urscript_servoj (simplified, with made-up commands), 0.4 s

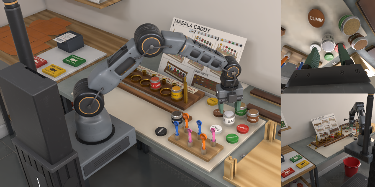R joints 37 45 80 0 55 -88, 495 -327 95, 1 0 -100, 77 -64 1, 55. Torso joints 504. Base. Camera -668 -1101 1096, 56 62 -55, 70 -71 -9
servoj([0.6463, 0.7790, 1.3973, 0.0050, 0.9558, -1.5300])
rq_move(106)
set_torso([0.504])
set_base([0.000, 0.000, 0.0000])

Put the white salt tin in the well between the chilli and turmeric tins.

servoj([0.6459, 0.7899, 1.3913, 0.0056, 0.9522, -1.5301])
set_base([0.000, 0.000, 0.0004])
